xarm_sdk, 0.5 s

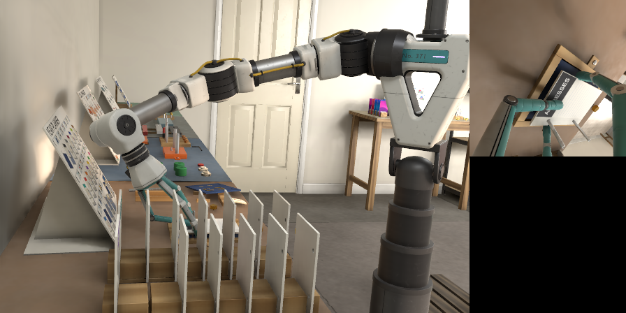R 511 -401 805, -38 36 -85, -61 60 52, 88, tips 0 23 184, 57 30 202, -57 31 201. Base. Camera 1400 330 1222, -82 -54 -19, -56 82 6
arm.set_servo_cartesian([511.2, -400.5, 805.3, 148.3, -0.3, -134.2])
arm.set_gripper_position(430)
arm.move_thumb(0.0, 23.0, 184.1)
arm.move_index(57.1, 29.9, 202.1)
arm.move_middle(-56.6, 30.6, 201.3)
base.move(0.0, 0.0, 0.0)

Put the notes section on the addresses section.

arm.set_servo_cartesian([510.9, -400.5, 804.4, 148.4, -0.6, -134.1])
arm.set_gripper_position(522)
arm.move_thumb(0.0, 23.0, 184.3)
arm.move_index(68.3, 39.2, 199.4)
arm.move_middle(-68.3, 38.9, 199.6)
base.move(0.0, 0.1, 0.0)
